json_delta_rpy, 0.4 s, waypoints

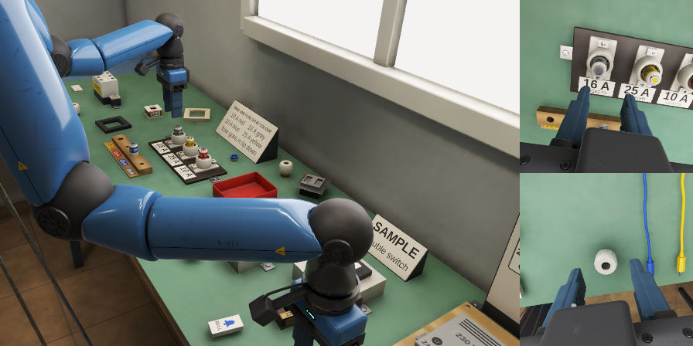R 384 -499 96, 0 0 -100, 0 -100 0, 54. L 537 339 123, 0 0 -100, -1 -100 0, 38. Base. Camera 73 -800 635, 48 72 -50, 84 -53 4

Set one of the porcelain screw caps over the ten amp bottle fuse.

{"right": {"position": {"x": -19.5, "y": -10.1, "z": -19.2}, "rotation": {"roll": -0.2, "pitch": 0.3, "yaw": 0.0}}, "left": {"position": {"x": -2.2, "y": -2.2, "z": -0.3}}, "base": {"forward": 0.1, "left": 0.0, "turn_left": 0.0}}
